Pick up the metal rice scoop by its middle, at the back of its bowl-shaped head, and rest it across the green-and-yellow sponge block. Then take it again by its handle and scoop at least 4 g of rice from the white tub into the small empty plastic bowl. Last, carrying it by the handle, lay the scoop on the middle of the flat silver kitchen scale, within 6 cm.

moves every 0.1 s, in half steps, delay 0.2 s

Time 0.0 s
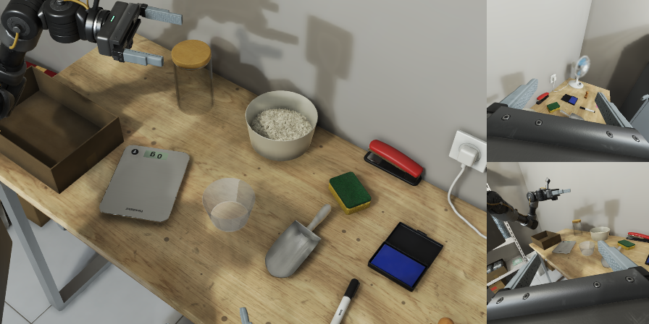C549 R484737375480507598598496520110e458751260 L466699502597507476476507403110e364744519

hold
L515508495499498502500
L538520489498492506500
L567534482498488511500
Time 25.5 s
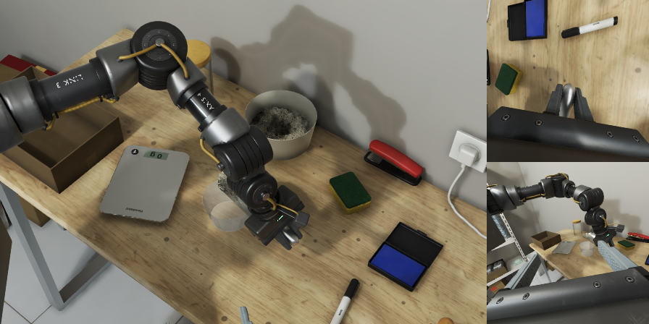C549 R484735375480507598598496520110e459749260 L524787446539592505429533438021e462692482

hold
hold
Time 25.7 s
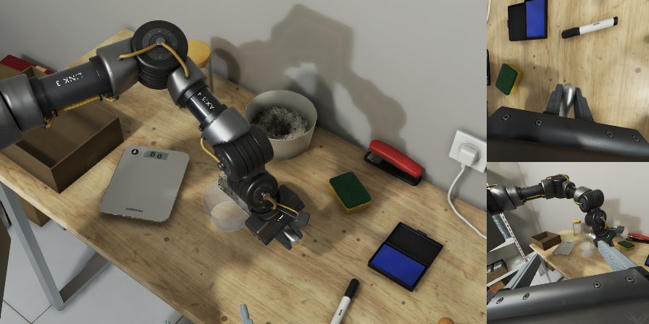C549 R484734375480507598598496520110e459748260 L524787446539592505429533438021e462692482

hold
L501492503491496496500
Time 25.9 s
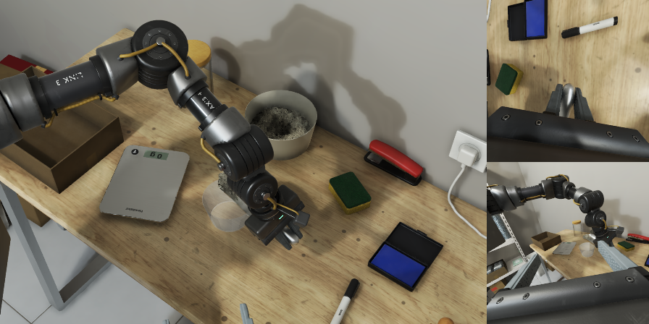C549 R484734375480507598598496520110e459748260 L524787446539592505429533438021e462692482

L503486507480492494500
L504480512469490492500
L504478512464490489500
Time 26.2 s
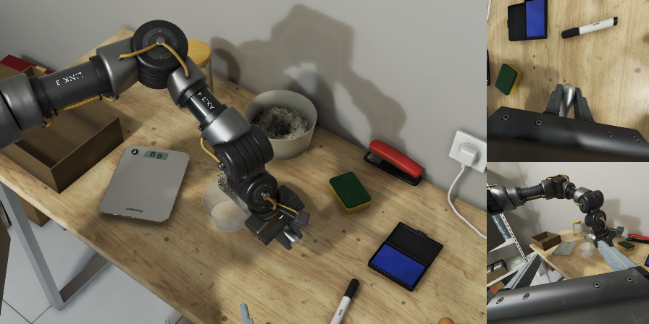C549 R484734375480507598598496520110e459748260 L525787446539592504430533437021e461692483

L506476513461488486500
L507476512463488487500
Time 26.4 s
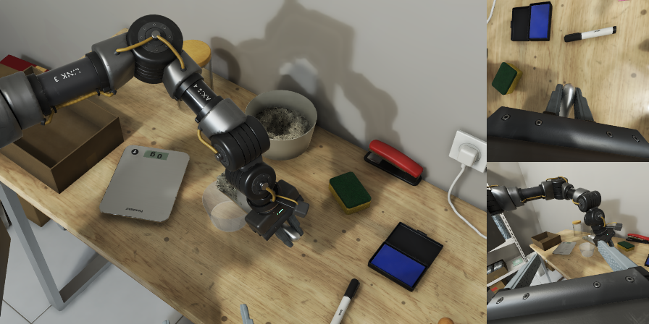C549 R484734375480507598598496520110e459748260 L525785447542591496433528431021e458693489

L507476512462488489500
L507476512462488489500
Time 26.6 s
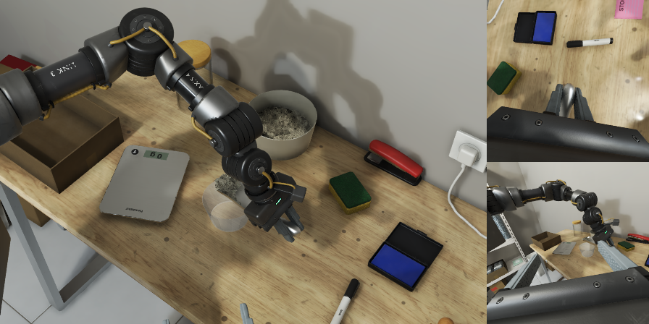C549 R484734375480507598598496520110e459748260 L526783448546588486437522425021e453695496

L506476513461488486500
L507474514461488486500
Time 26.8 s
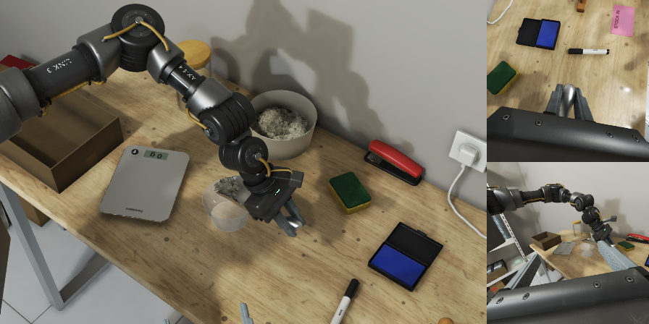C549 R484734375480507598598496520110e459748260 L527781450550583477441514421021e448697502

L505474515461490486500
L503472517462492489500
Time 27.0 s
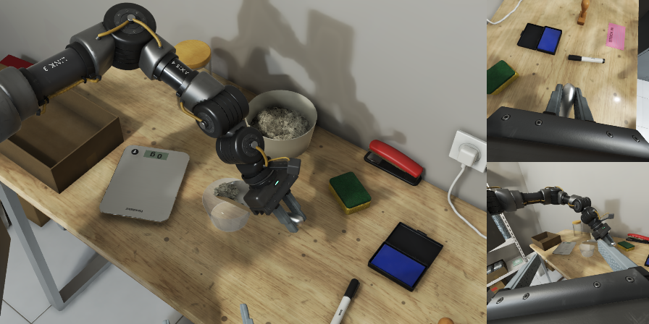C549 R484734375480507598598496520110e459748260 L527778451555577469445506417021e442700507

L497472519461494491500
L495472523459494492500
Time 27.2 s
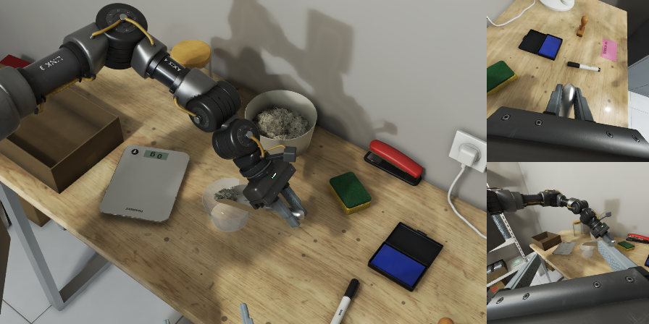C549 R484733375480507598598496520110e459748260 L528776452560570461448497415021e437703511

L490472527459496492500
L487472530458498494500
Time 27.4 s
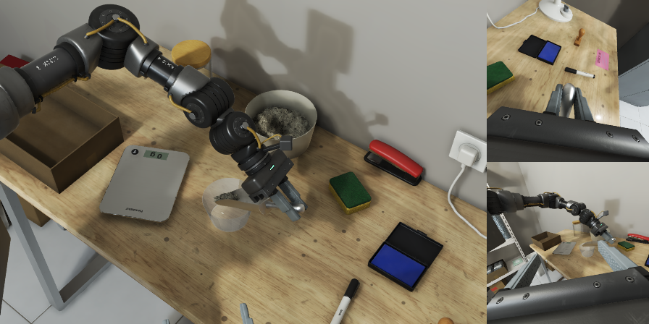C549 R484734375480507598598496520110e459748260 L528773454563562454450487414021e433706514

L486472532458500494500
L488474533458502494500
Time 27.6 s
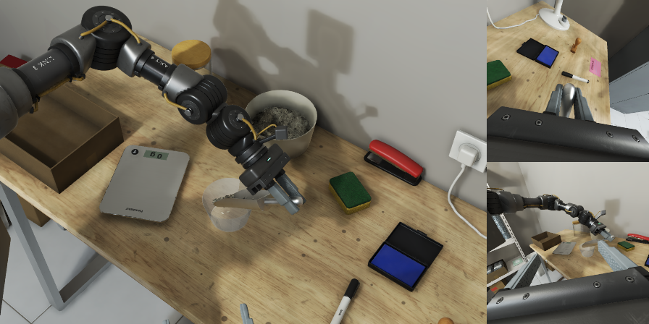C549 R484734375480507598598496520110e459748260 L527770457566551445451474417021e425710518

L489478536458502494500
L491482539458500494500e475532505
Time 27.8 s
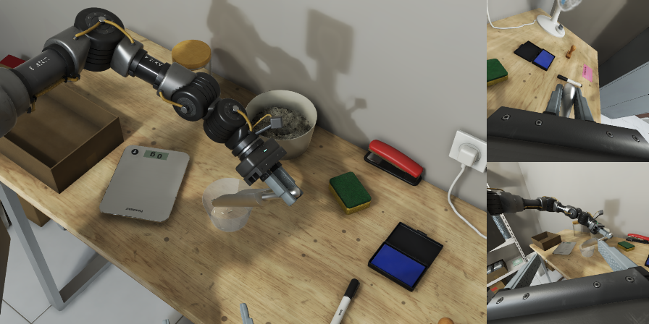C549 R484733375480507598598496520110e459748260 L526768460566544440451465420021e423711519

L493484543458500494500e481538500
L495484544458500494500e484546495
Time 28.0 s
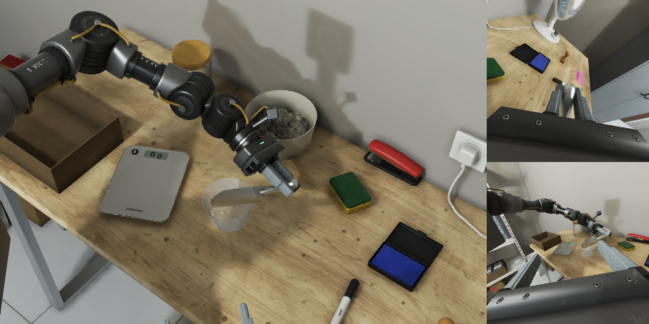C549 R484734375480507598598496520110e459748260 L524765464567531432449453428021e419716520

L494486546458500494500e488554490
L494488546457498493500e491560485
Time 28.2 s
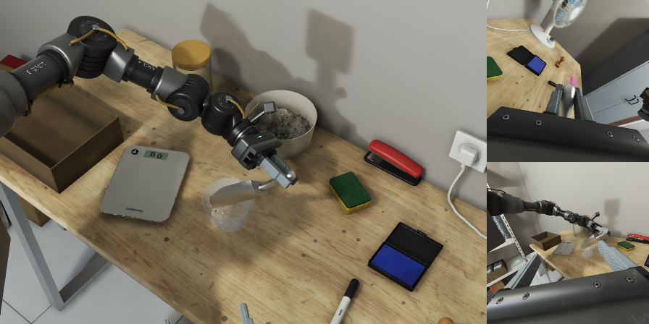C549 R484733375480507598598496520110e459748260 L524763469567520429448444435021e417720520

L491488549457498493500
L493488551458500494500
